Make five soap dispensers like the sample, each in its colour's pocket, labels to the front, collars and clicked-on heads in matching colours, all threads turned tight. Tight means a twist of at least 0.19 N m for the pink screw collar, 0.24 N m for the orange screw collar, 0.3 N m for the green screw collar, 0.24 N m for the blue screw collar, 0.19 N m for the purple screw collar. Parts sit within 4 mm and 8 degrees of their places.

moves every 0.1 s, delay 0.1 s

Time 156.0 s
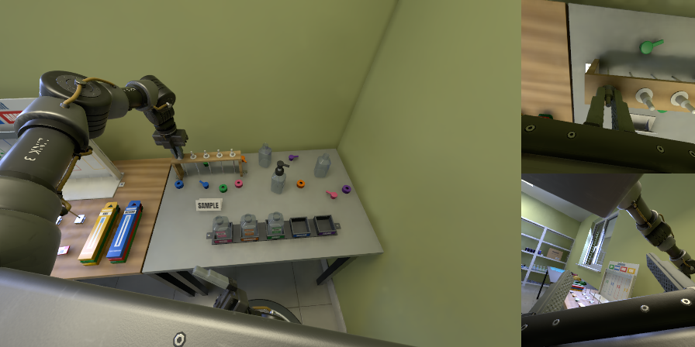C551 R460613263418450527552453571110e560643198 L415649393500600500600500494012e410555335 E509551

L500477500
L500455500
L500439499
L500428499
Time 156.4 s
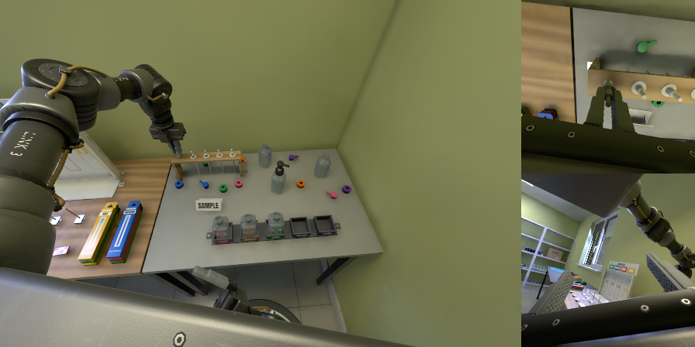C551 R460613263418450527552453571110e560643197 L415639393500600500600500494012e408549335 E509551

L501429498
L504439494
L508451489
L515464478
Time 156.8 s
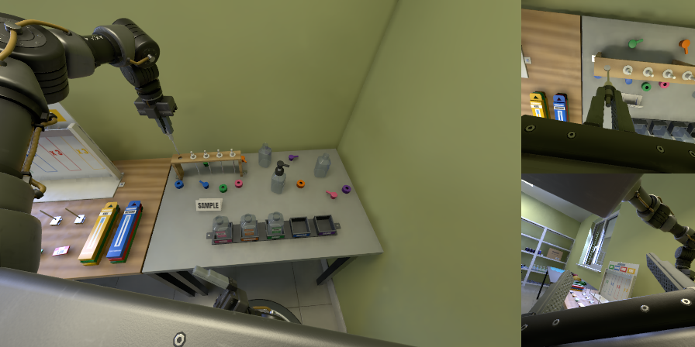C551 R460613263418450527552453571110e560643198 L416614392500600500600500494012e406533332 E509551

L523473468e478473483
L531485455500500500500e476473481
L538495446e477479482
L543505439
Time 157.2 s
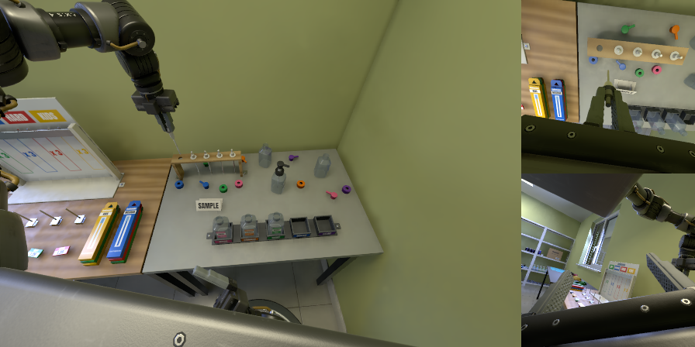C551 R460614263418450527552453571110e560643198 L425605379500600501600500495012e399523326 E509551

L545510438
L545513438
L545514437
L546514437
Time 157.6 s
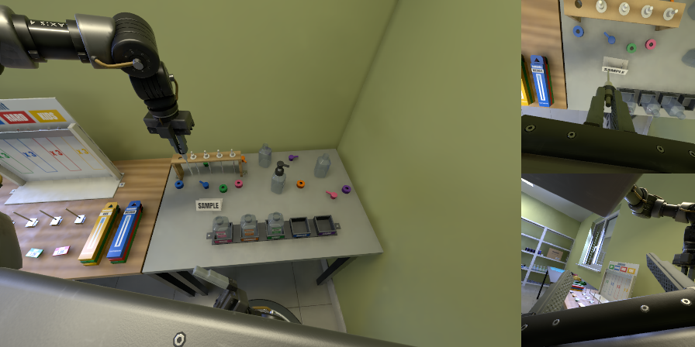C551 R460614263418450527552453571110e560643198 L442608356500600501600500495012e393521323 E509551

L546514437e522500511
L546514438
L543513442
L534510453
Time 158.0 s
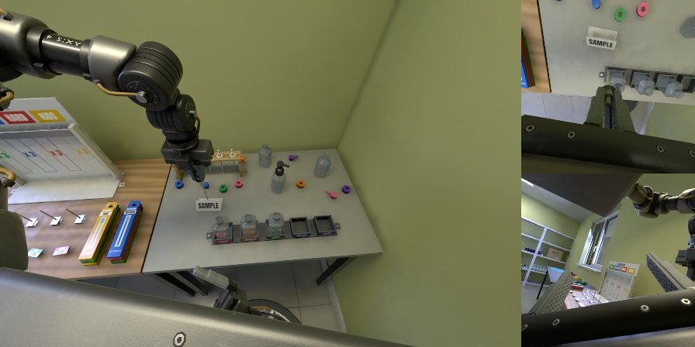C551 R460614263418450527552453571110e560643198 L458613333500600501600500495012e400521326 E509551

L524507467
L513504483
L505503493
hold
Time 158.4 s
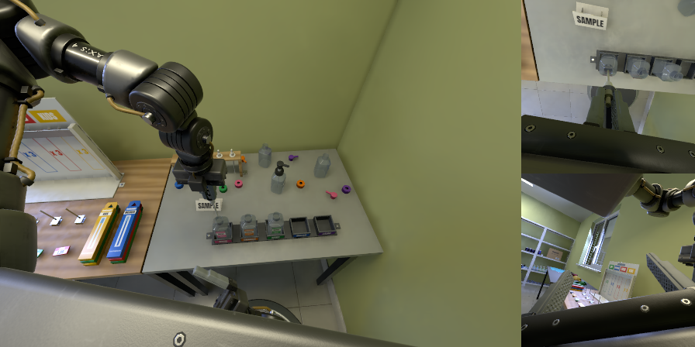C551 R460614263418450527552453571110e560643198 L466615322500600500600500494012e411522330 E509551

hold
hold
L501508499
L501517498
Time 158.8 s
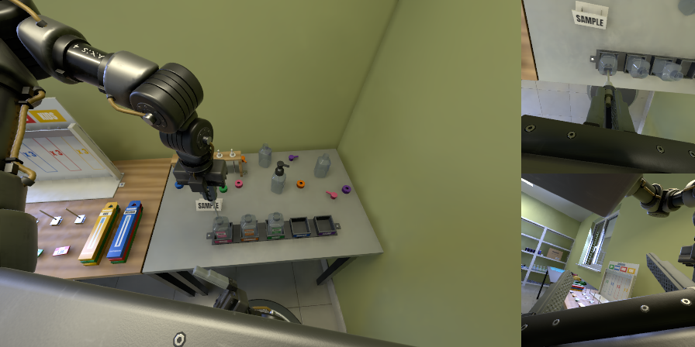C551 R460614263418450527552453571110e560643198 L466616322500600500600500495012e411522330 E509551

L500529498
L500535500
L500539500e509530509
L500540500
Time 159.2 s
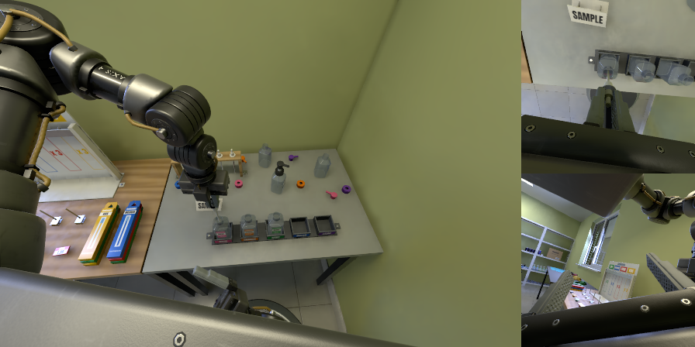C551 R460614263418450527552453571110e560643198 L466627321500600500600500495012e413530333 E509551

L500539499
L500536499
L500528500
L500522500
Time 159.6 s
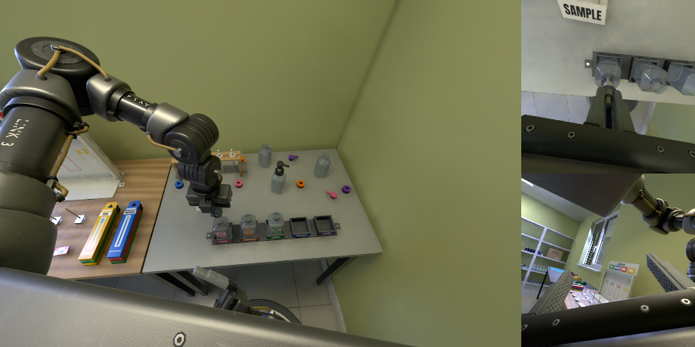C551 R460614263418450527552453571110e560643198 L466641321500600500600500495012e415541336 E509551

L500516500
L500513500
L500508500
hold
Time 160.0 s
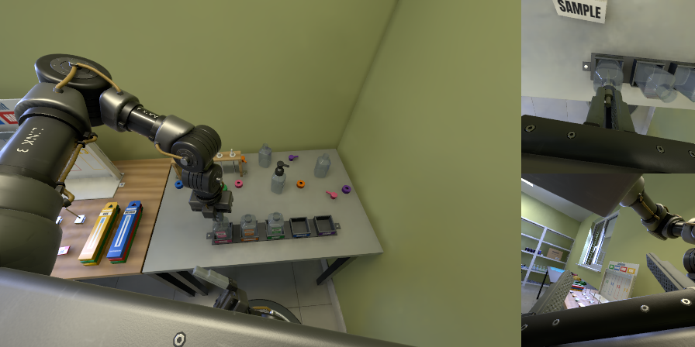C551 R460614263418450527552453571110e560643198 L466647321500600500600500495012e415548337 E509551

hold
L500500500500500501514
hold
hold
L500500500
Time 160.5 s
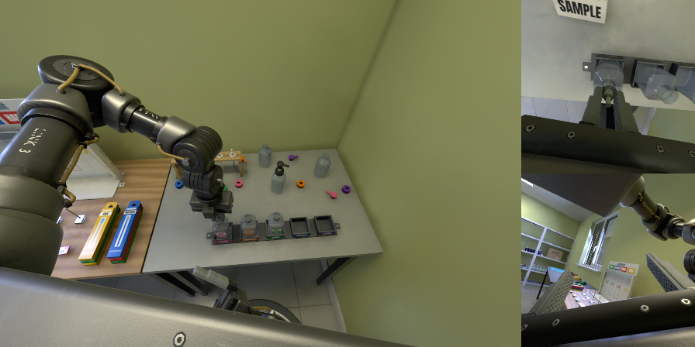C551 R460614263418450527552453571110e560643198 L466648321500600500600500495025e416549337 E509551

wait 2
L500489500
L500477500500500499500
L499461502e492464495
L497454506500500500506
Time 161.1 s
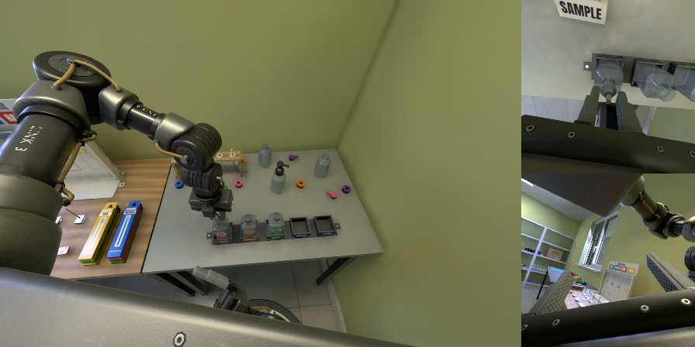C551 R460614263418450527552453571110e560643197 L466644321500600500600500495026e416546336 E509551

L493456515
L488465524
L481478537
L476490547
